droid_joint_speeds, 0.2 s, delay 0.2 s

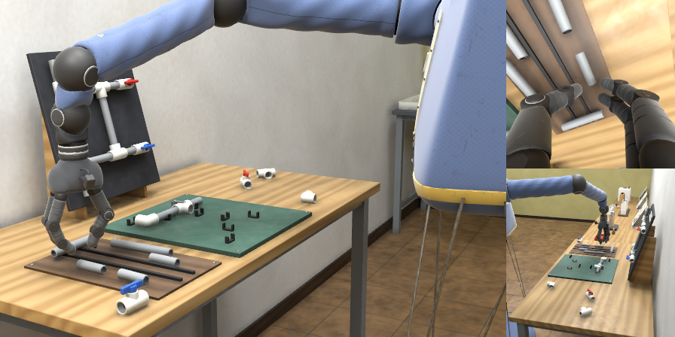R joints 97 -5 -114 68 -70 16 116, 842 196 61, 0 -1 -100, 68 74 0, 28, tips 0 -26 176, 15 25 178, -15 25 178. Torso joints 759. Base. Camera 130 1412 514, 26 -94 -22, -96 -26 -1

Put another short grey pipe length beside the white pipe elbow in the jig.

[-0.05, -0.01, -0.01, -0.02, 0.02, -0.04, -0.01, 0.81, 0.000, 0.000, 0.000, 0.000, 0.000, 0.000, 0.000, 0.000, 0.000, 0.000, 0.000, 0.000, 0.00]
